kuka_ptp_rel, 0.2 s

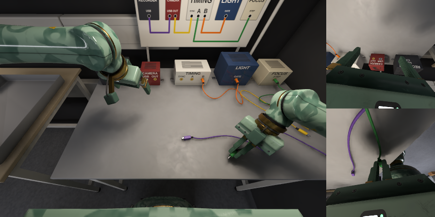R joints 31 69 -32 129 133 -106 -42, 300 -245 44, -29 42 -86, -82 -57 0, 11. L joints 113 38 -99 121 101 -89 97, 496 112 158, 41 -10 -90, 26 97 1, 110. Torso joints 285. Base. Head 0 52. Camera 163 0 463, 61 0 -79, 0 -100 0

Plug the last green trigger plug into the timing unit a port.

R: PTP_REL {A1 4.92, A2 0.60, A3 0.89, A4 -0.15, A5 1.81, A6 2.33, A7 8.54}
R: GRIP(0.3)
